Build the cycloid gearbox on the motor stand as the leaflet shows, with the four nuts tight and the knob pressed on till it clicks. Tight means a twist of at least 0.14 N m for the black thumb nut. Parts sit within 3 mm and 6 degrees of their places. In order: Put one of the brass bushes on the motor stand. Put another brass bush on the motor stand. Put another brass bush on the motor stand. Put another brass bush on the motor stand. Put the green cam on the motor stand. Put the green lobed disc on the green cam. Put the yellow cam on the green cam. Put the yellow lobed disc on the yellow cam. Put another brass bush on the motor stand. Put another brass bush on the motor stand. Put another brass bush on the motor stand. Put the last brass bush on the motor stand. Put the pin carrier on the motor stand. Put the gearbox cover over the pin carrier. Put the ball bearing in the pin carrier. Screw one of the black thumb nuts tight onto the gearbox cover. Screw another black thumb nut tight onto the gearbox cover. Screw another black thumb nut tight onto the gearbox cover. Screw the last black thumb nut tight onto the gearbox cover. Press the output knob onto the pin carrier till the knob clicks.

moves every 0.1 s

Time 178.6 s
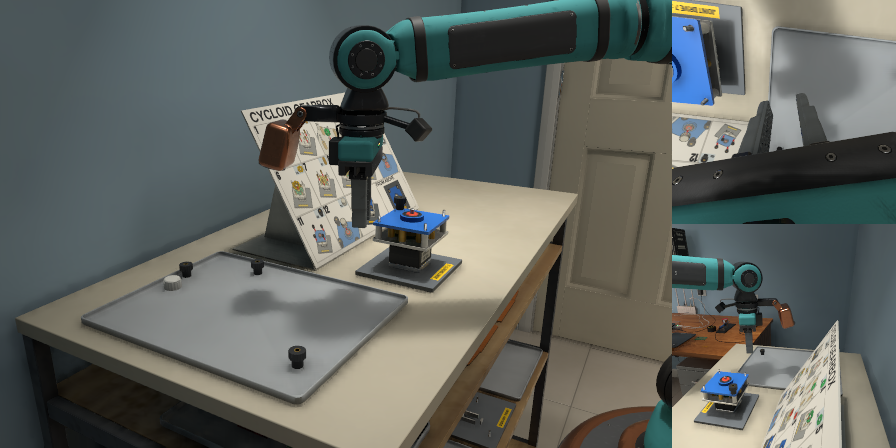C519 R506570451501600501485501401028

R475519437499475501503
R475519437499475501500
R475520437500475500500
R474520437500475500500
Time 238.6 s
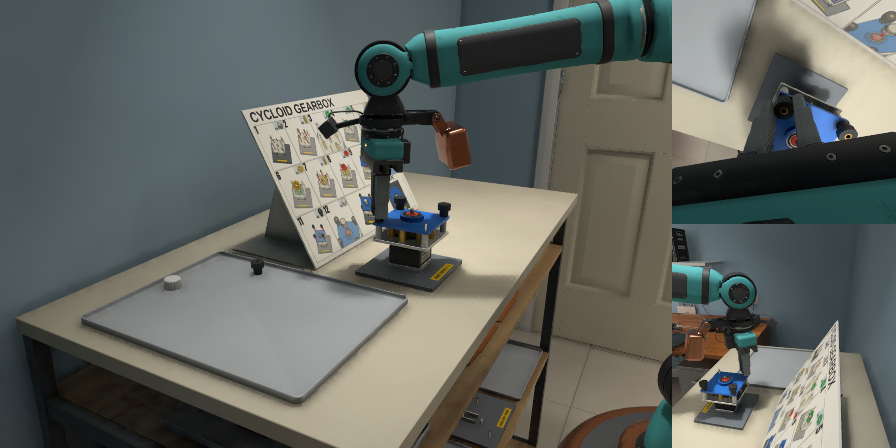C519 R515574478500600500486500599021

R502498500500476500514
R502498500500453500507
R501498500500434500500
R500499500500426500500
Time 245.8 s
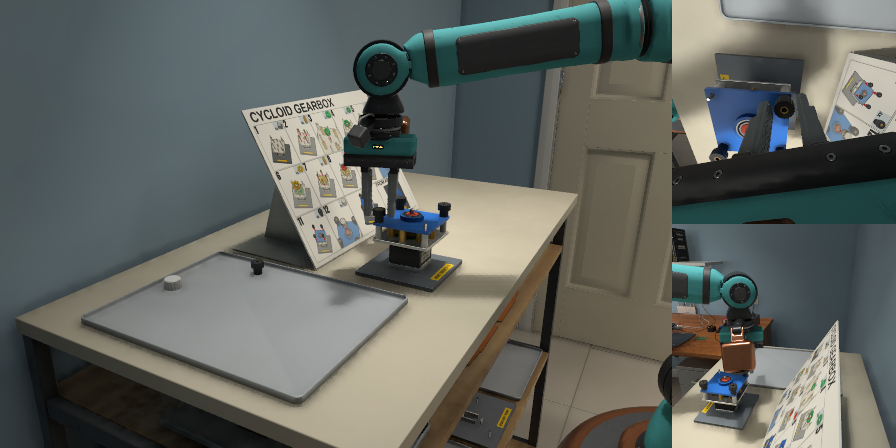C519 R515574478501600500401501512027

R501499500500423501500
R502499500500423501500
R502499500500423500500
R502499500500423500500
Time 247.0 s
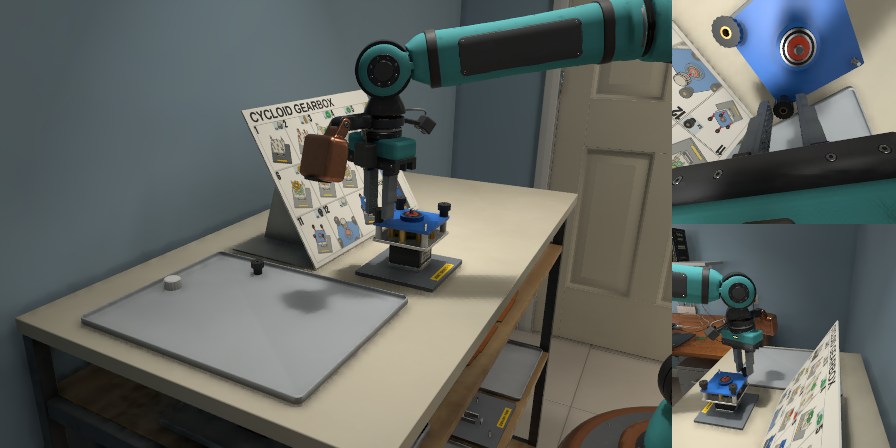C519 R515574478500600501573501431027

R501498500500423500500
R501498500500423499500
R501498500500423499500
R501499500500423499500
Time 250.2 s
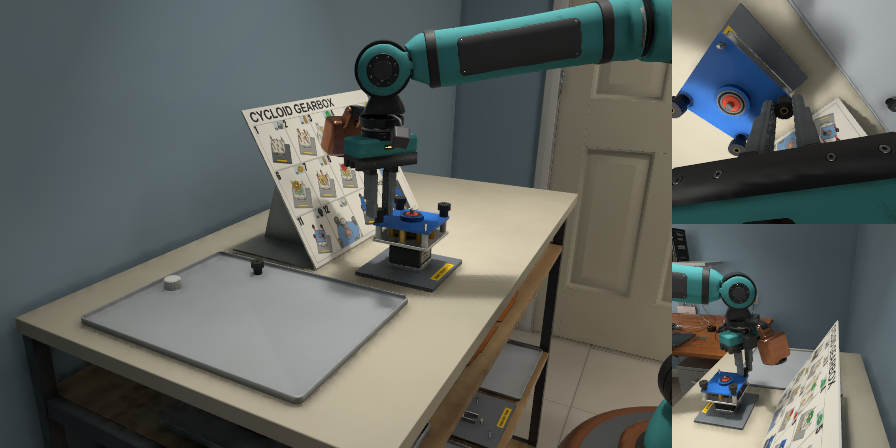C519 R515574478500600500412500452019

R502498501500574499500
R502498501500571499500
R502498500500553499500
hold
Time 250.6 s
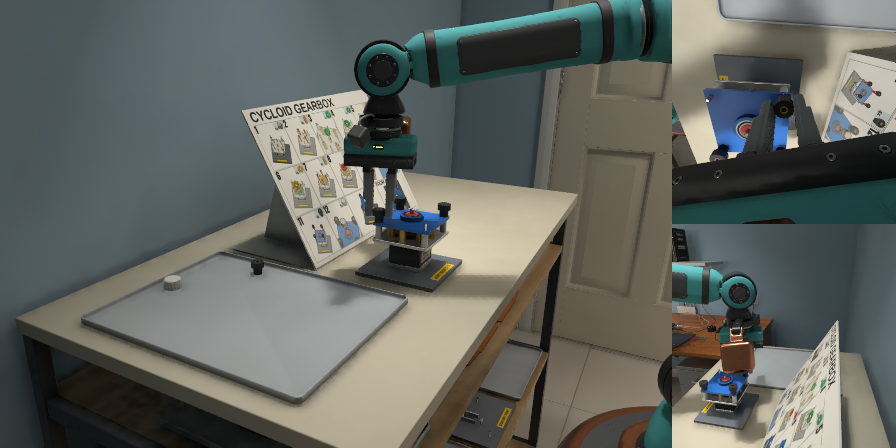C519 R515574478500600500404500528021

R502499500500514500500
hold
hold
hold
hold
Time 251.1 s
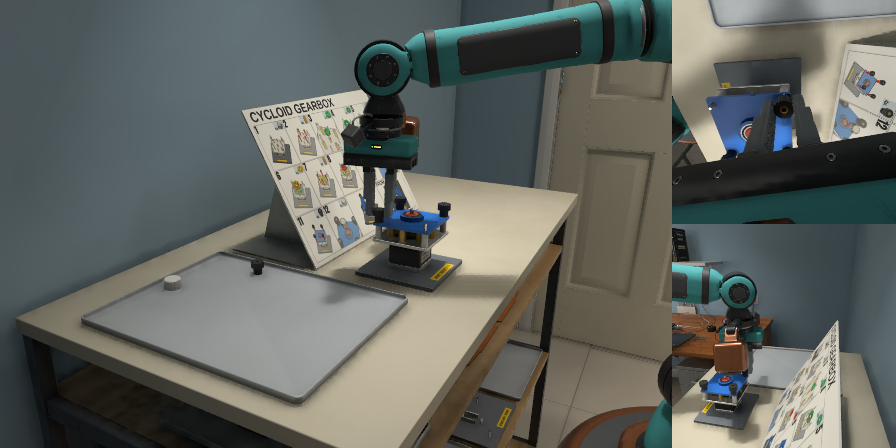C519 R515574478500600500406500535020

R502499500500500500514
R502499500500500500508
hold
hold
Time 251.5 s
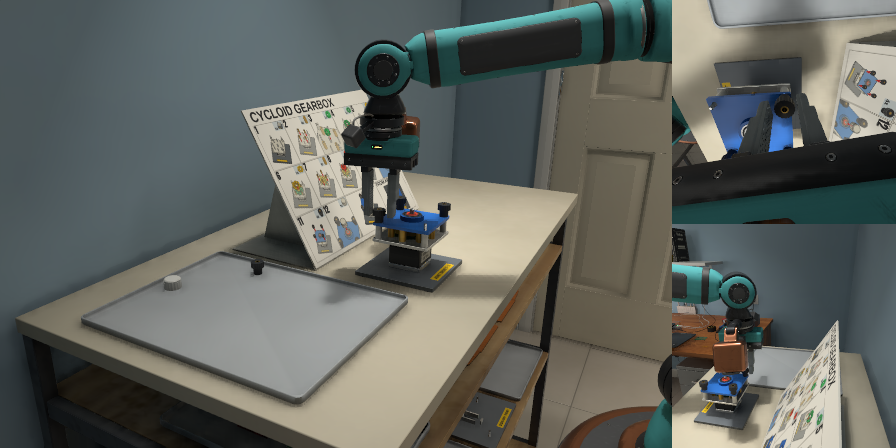C519 R515574478500600500406500535028

R501498500500496500500
R501498500500477500500
R501498500500454500500
R501499500500436500500
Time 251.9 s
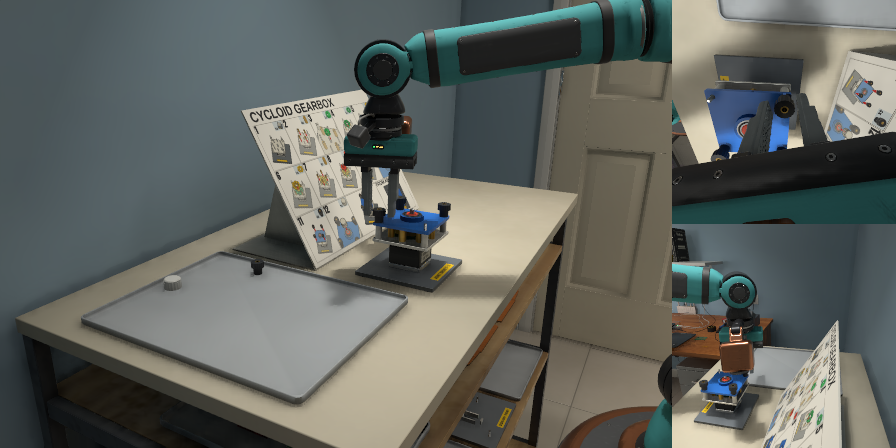C519 R515574478500600500401500517028

R501499500500427500500
R502499500500424500500
R502499500500423501500
R502498500500423501500
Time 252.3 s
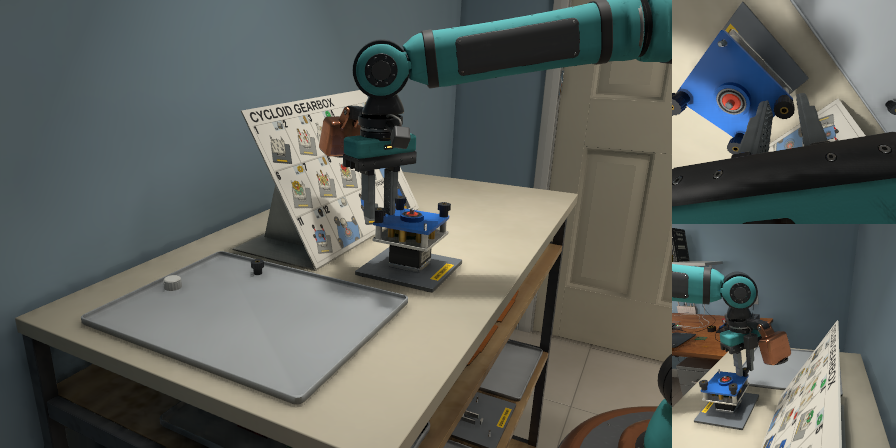C519 R515574478501600500419501441028

R501496500500426501500
R501487500500445500500
R497478499500465500500
R482474491500476500500
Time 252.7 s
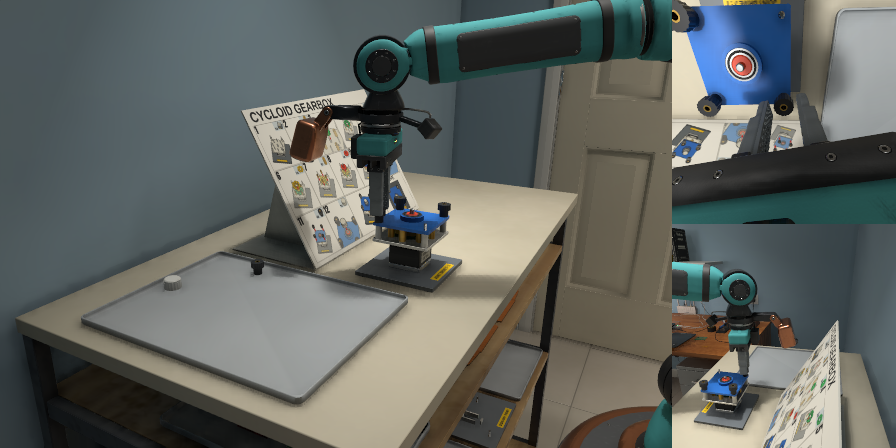C519 R515573478501600500469501405028

R464477482500478501500
R447487475500476500500
R436496474500475500500
R430505480500474500500
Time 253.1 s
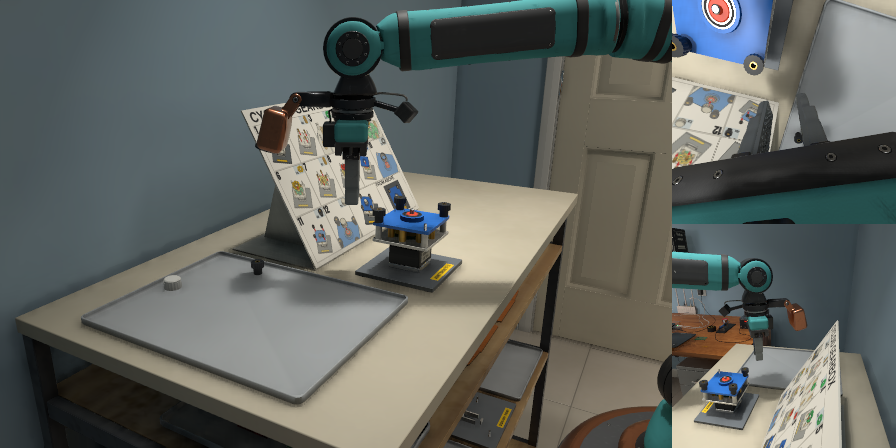C519 R501566472501600501497501400028

R428511489499474500503
R429517501499474500500
R431523512499474501500
R438532519500474501500
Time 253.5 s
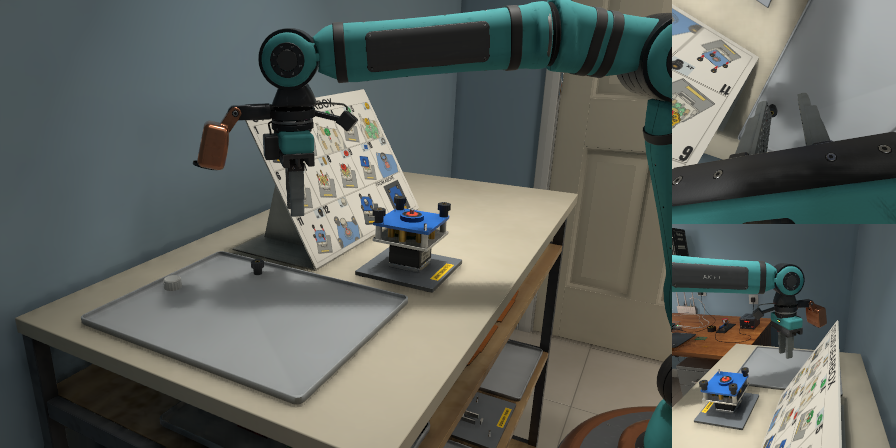C519 R479571470501600500525500403031

R447540520500475501500
R464545515500480501500
R480545509500487501500
R493535505
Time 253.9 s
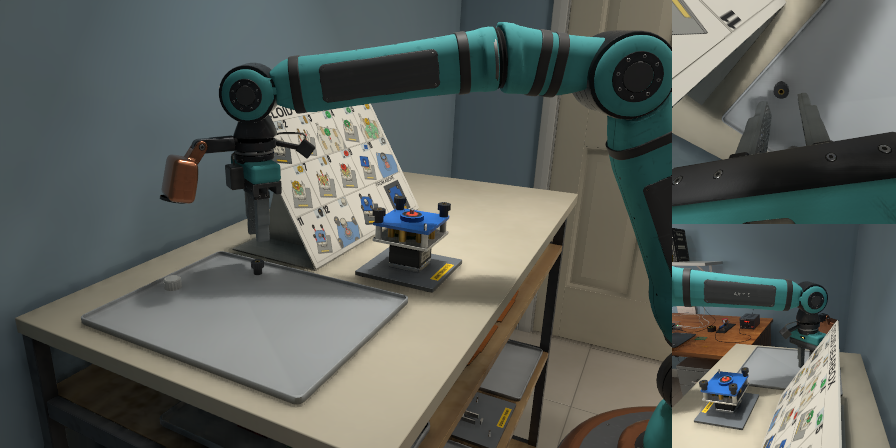C519 R465585475500600500547500412031

R498523502
R501512501500499500500
hold
hold
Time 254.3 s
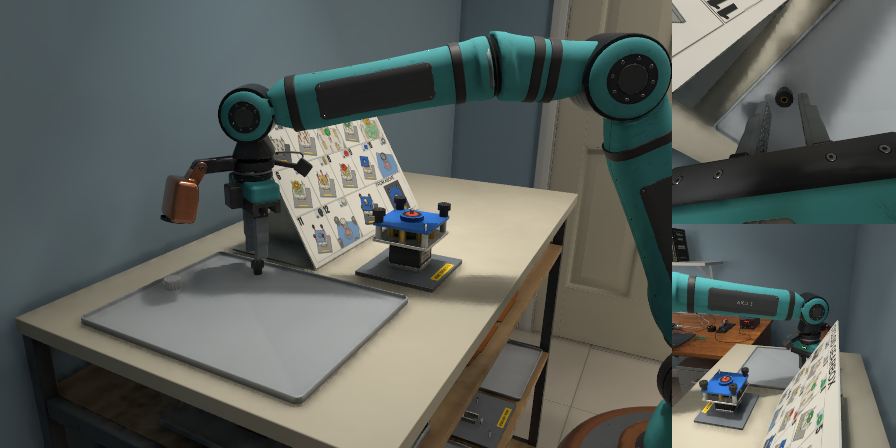C519 R464591476500600500549500413031

R501499500
hold
hold
R501507500
R501515500
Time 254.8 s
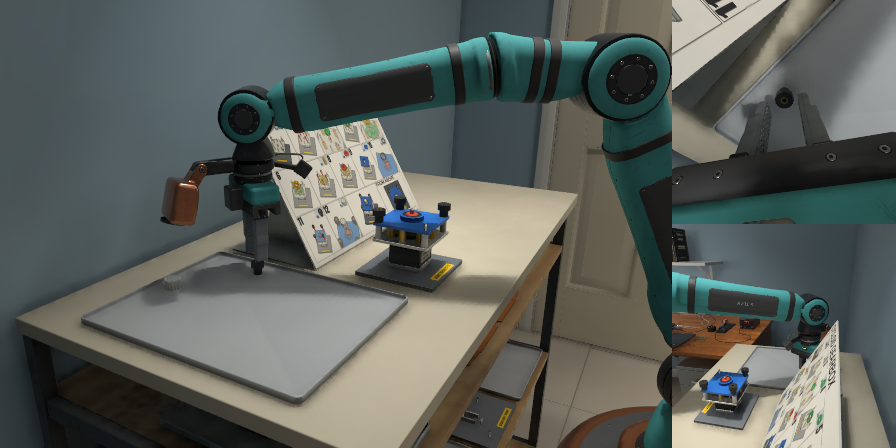C519 R464592476500600500549500413031

R501518500
R502515500
R502508500
hold
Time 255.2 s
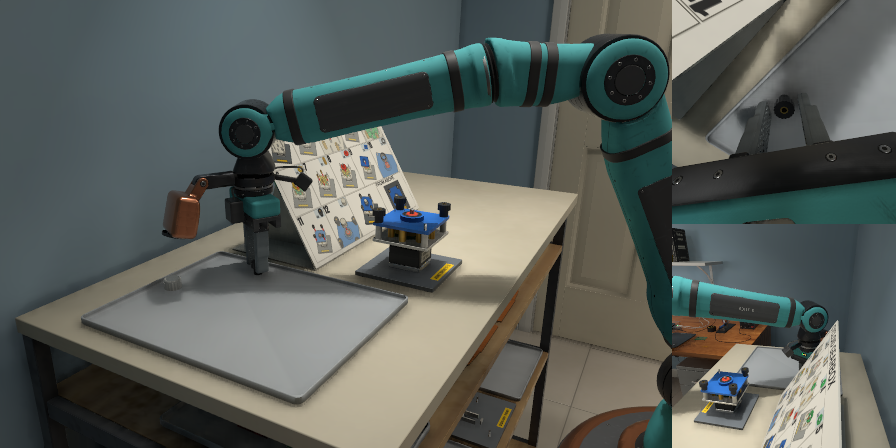C519 R464597476500600500549500413031

hold
R501499500500500500469
hold
hold
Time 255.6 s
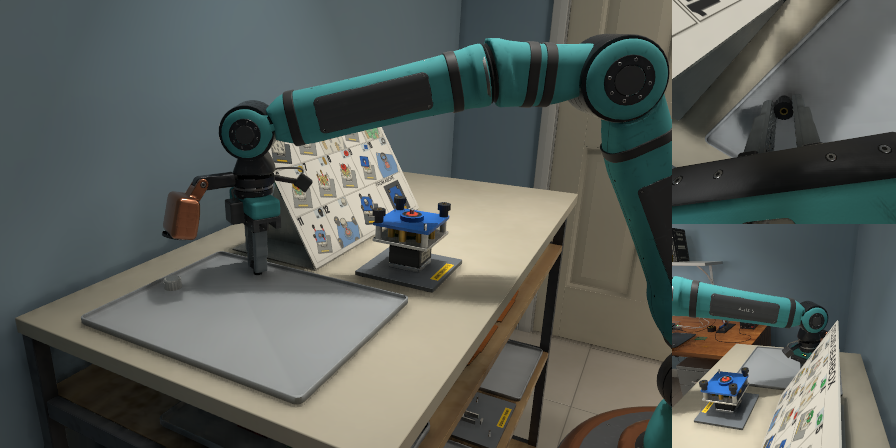C519 R464597476500600500549500413019

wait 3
R502488500500498500500
R504477500500494500500
R512464499500484501500
R523457497500473501500
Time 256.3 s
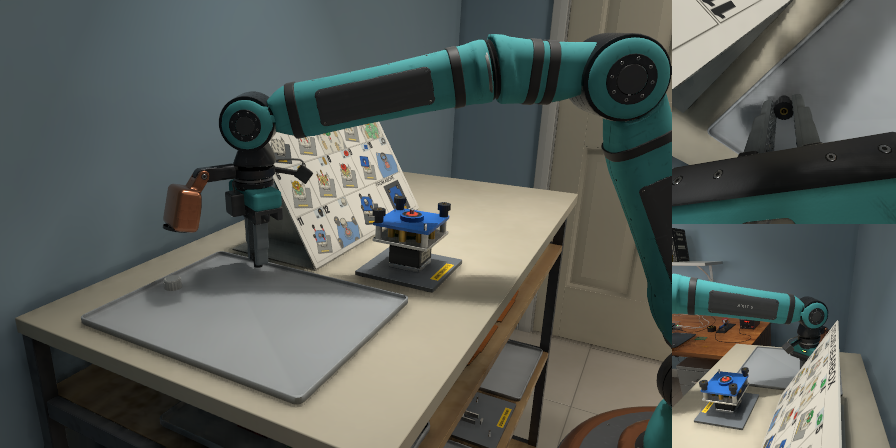C519 R465592476500600500554500416019

R536457496500464500500
R546460495500460500500
R551464495500458500500
R554466494500457500500
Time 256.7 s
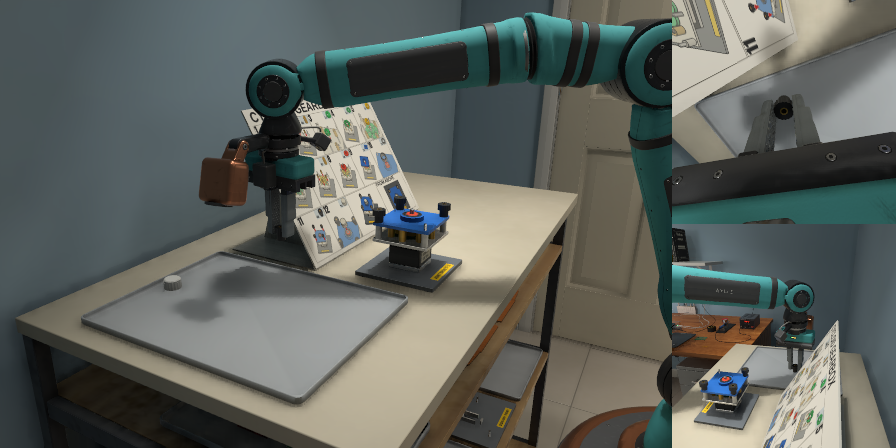C519 R477580474499600501583501444019

R555467494500457499500
R556469494500457499500
R558471494500459499500
R560473493500463499500
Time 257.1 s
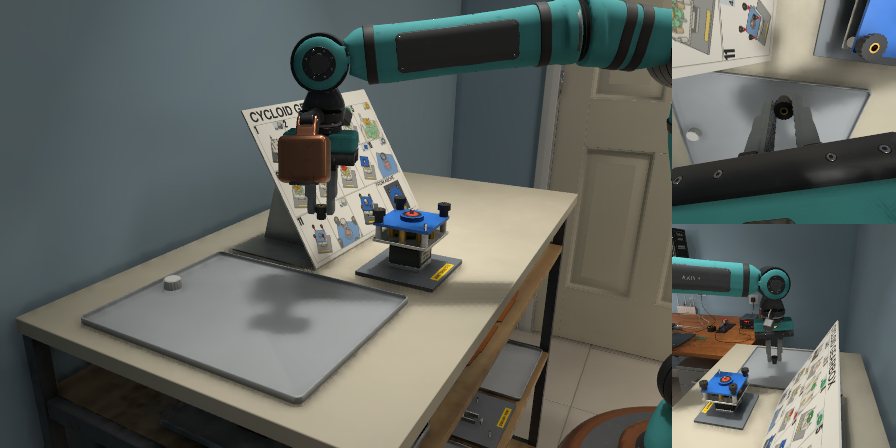C519 R494570472499600500599501488019

R565476493500474499500
R570480492500485500500
R574487492
R574495492
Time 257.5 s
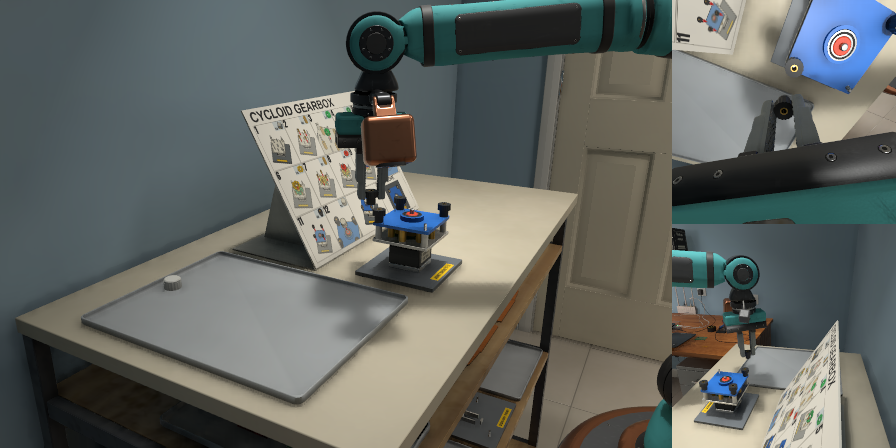C519 R514564470499600500599501511019

R564506493
R549515494
R531517497
R518515498
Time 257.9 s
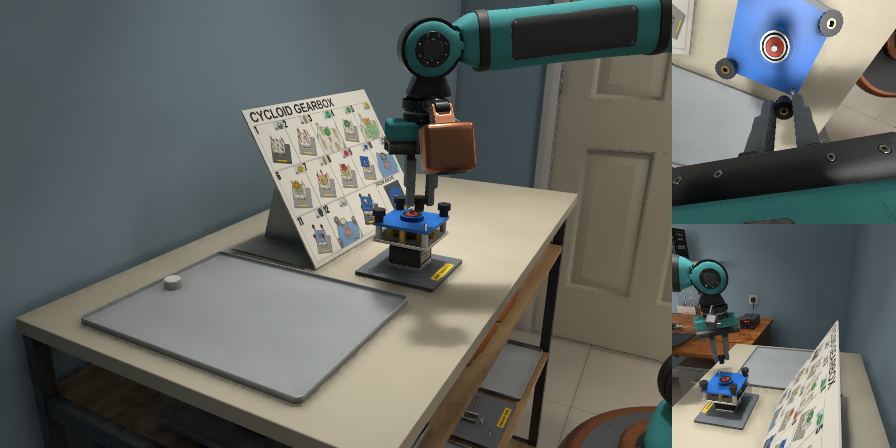C519 R530567468499600500599501511019

hold
hold
hold
hold
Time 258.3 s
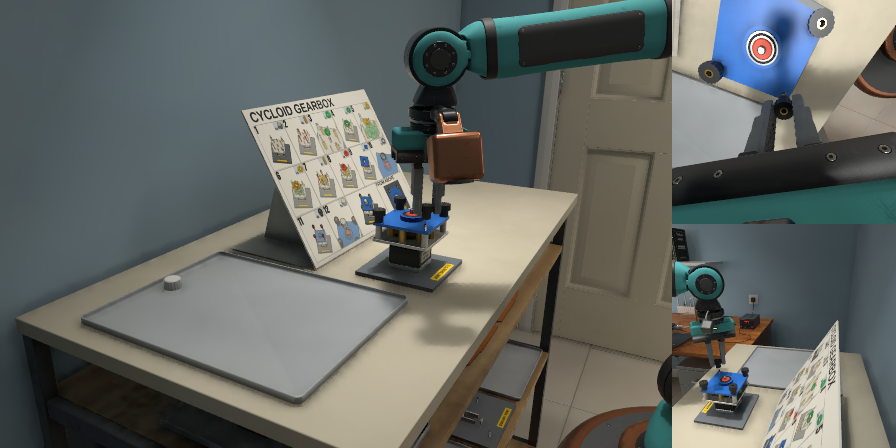C519 R533570467500600500599500511019

hold
R501504500
R501508500
R501511500
R501510500
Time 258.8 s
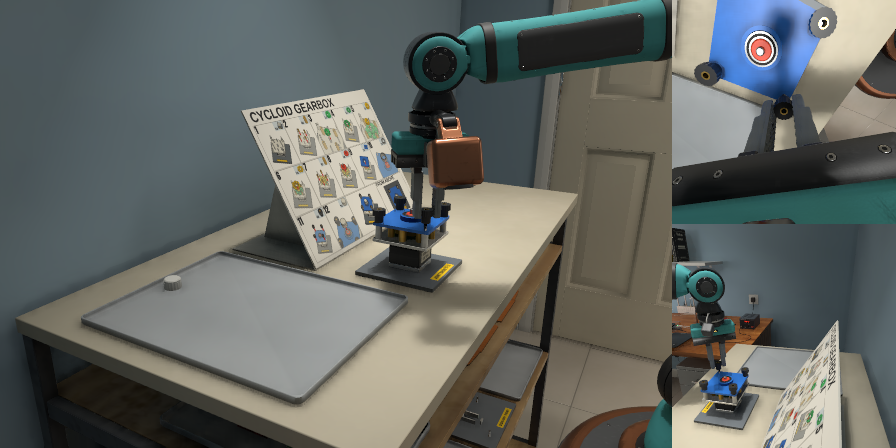C519 R533572467500600500599500511019

R502507500
R502504500500503500500
R502501500500523500500
R502500500500546500500
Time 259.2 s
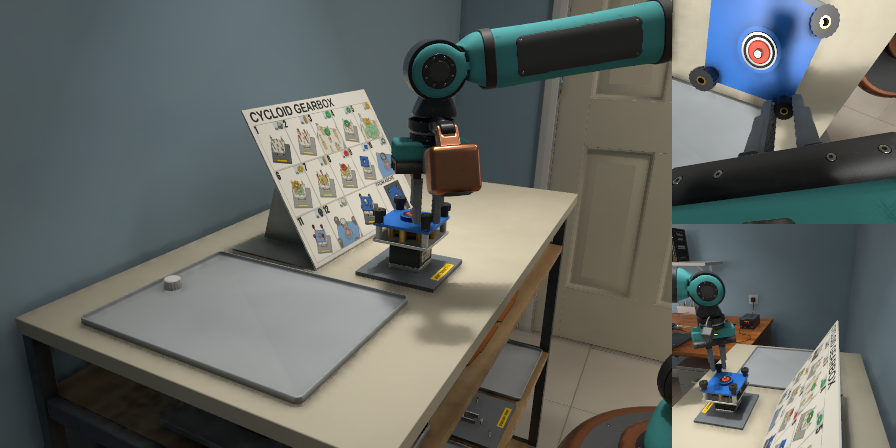C519 R533574467500600500600500506019

R502500500500564500500
R502500500500572500500
R502500500500576500500
R502500500500577500500
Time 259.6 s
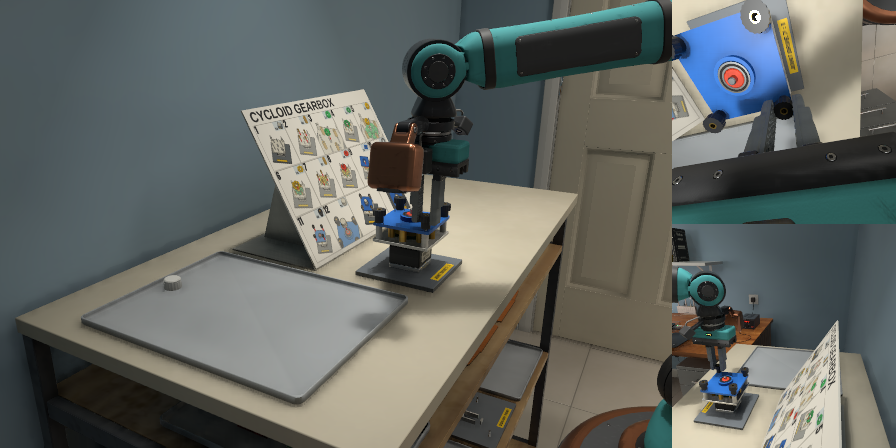C519 R533574467500600500579500439019

R502500500500578500500
R502500500500578500500
R502500500500578500500
R502500500500578500500
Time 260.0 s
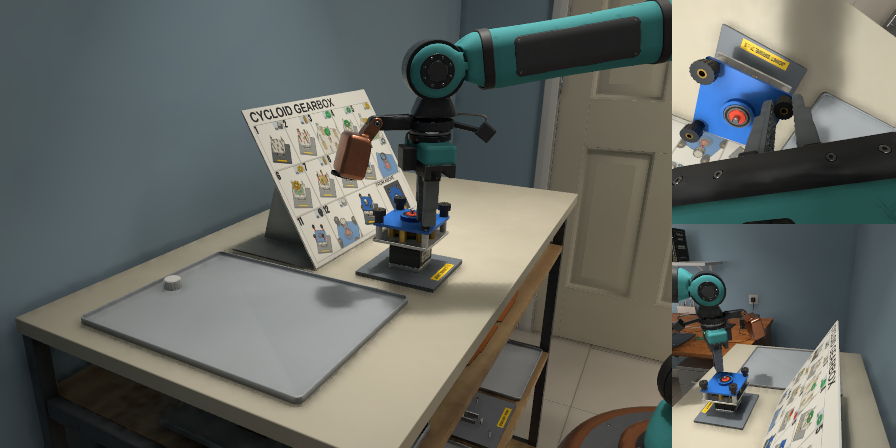C519 R533574467501600500507500400019

R502500500500578500500
R502500500500578500500
R502500500500578500500
R502500500500578500500
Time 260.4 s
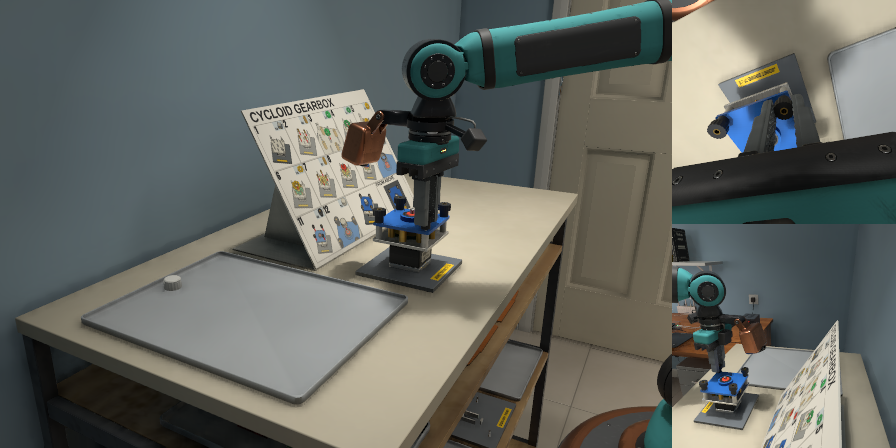C519 R533574467500600500431500428019

R502500500500578500500
R502499500500578500500
R502499500500578499500
R502499500500577499500
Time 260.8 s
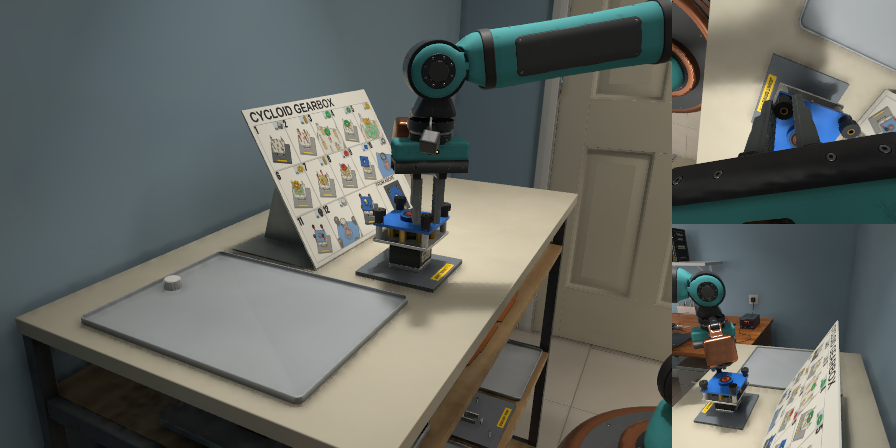C519 R533574467500600500400500503019

R502499500500577499500
R502499500500577499500
R502499500500577500500
R502499500499574500500
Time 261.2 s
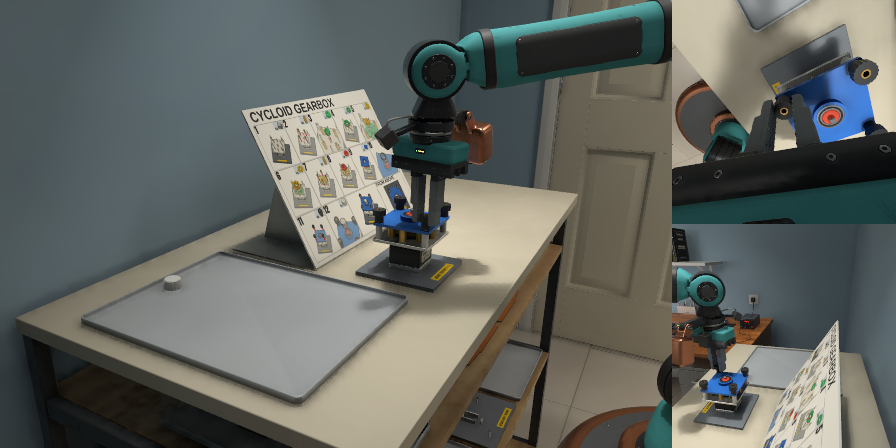C519 R533574467500600500435500576019

R502499500499554500500
R502499500499532500500
hold
hold
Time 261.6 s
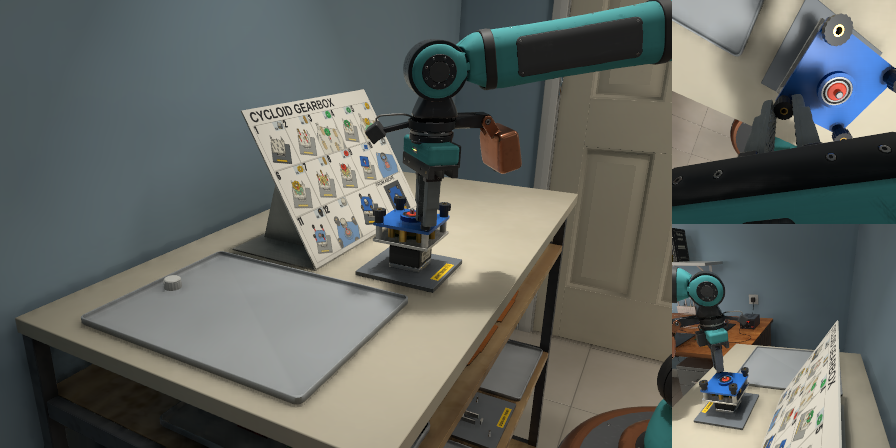C519 R533574467499600500477500597019

hold
hold
R502499500500476500515
R502499500500453499508
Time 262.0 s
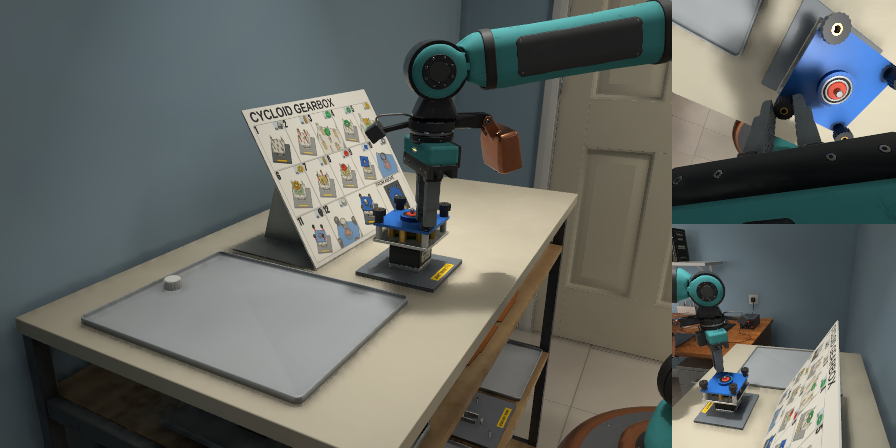C519 R533574467500600500474500597031

R501499500500434500500
R500499500500427500500
R501499500500424500500
R502499500500423500500
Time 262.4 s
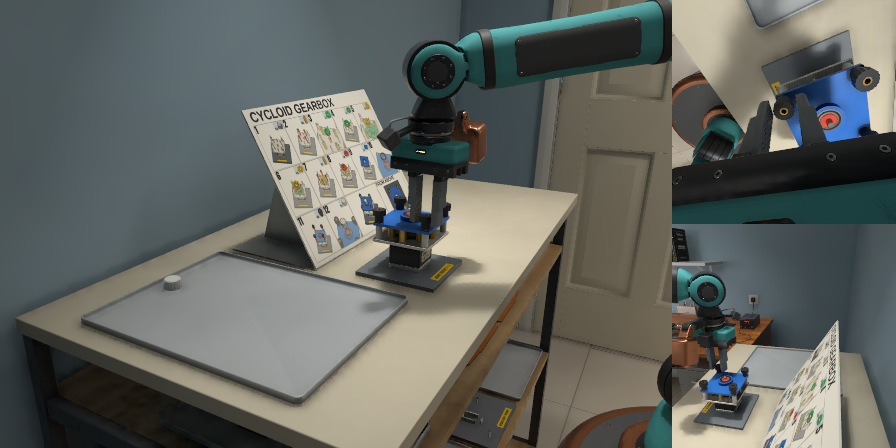C519 R533574467500600500416500554027

R502499500500423500500
R502499500500423500500
R501498500500423501500
R501498500500423501500
